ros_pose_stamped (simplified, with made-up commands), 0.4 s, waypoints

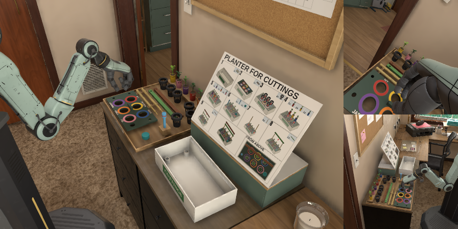R 469 -275 898, 0 1 -100, 63 -77 -1, 17, tips 20 38 148, 31 74 150, 8 74 150, -14 49 80. Base. Camera -651 -656 1604, 79 10 -60, 11 -99 -2
pose: {position: {x: 0.4692, y: -0.2753, z: 0.8980}, orientation: {x: -0.942, y: -0.336, z: -0.003, w: 0.004}}
gripper: {position: 0.0168}
thumb: {thumb_x: 0.0196, thumb_y: 0.0382, thumb_z: 0.1484}
index: {index_x: 0.0310, index_y: 0.0742, index_z: 0.1498}
middle: {middle_x: 0.0079, middle_y: 0.0739, middle_z: 0.1497}
ring: {ring_x: -0.0137, ring_y: 0.0489, ring_z: 0.0798}
base: {forward: 0.0000, left: 0.0000, turn_left: 0.000}

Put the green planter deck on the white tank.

pose: {position: {x: 0.4532, y: -0.3054, z: 0.8729}, orientation: {x: -0.951, y: -0.310, z: 0.000, w: 0.002}}
gripper: {position: 0.0170}
thumb: {thumb_x: 0.0198, thumb_y: 0.0385, thumb_z: 0.1487}
index: {index_x: 0.0313, index_y: 0.0741, index_z: 0.1500}
middle: {middle_x: 0.0079, middle_y: 0.0741, middle_z: 0.1498}
ring: {ring_x: -0.0137, ring_y: 0.0490, ring_z: 0.0799}
